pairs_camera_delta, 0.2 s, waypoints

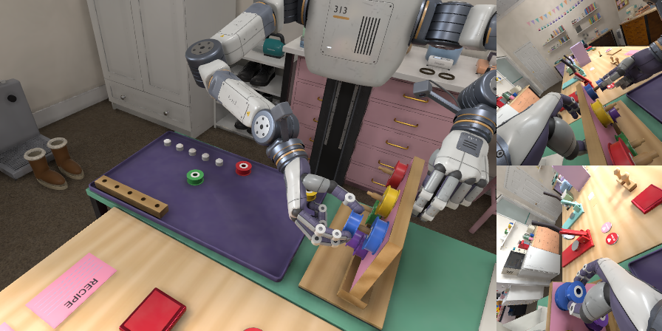R 161 90 521, 85 44 -30, -52 80 -30, 35, tips 15 21 124, 24 71 126, 6 72 125, -10 43 56, -22 42 51. L 296 67 555, -31 85 42, 43 -27 86, 46, tips 15 -16 124, 24 -77 125, 7 -77 125, -10 -40 66, -21 -39 59. Base. Camera 535, 6 -79 -60

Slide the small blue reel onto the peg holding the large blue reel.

R: position x=+10 y=+5 z=-3 rotation rx=+0.0 ry=+0.1 rz=+0.0 grip=-15 thumb thumb_x=+1 thumb_y=+11 thumb_z=-2 index index_x=-1 index_y=-6 index_z=-1 middle middle_x=+0 middle_y=-5 middle_z=-1 ring ring_x=+0 ring_y=+0 ring_z=+0 little little_x=+0 little_y=+0 little_z=+0 | L: position x=+0 y=+0 z=+0 rotation rx=+0.0 ry=+0.0 rz=+0.0 grip=-1 thumb thumb_x=+0 thumb_y=+1 thumb_z=+0 index index_x=+0 index_y=+0 index_z=+0 middle middle_x=+0 middle_y=+0 middle_z=+0 ring ring_x=+0 ring_y=+0 ring_z=+0 little little_x=+0 little_y=+0 little_z=-1 | base forward=+0 left=+0 turn_left=+0.0
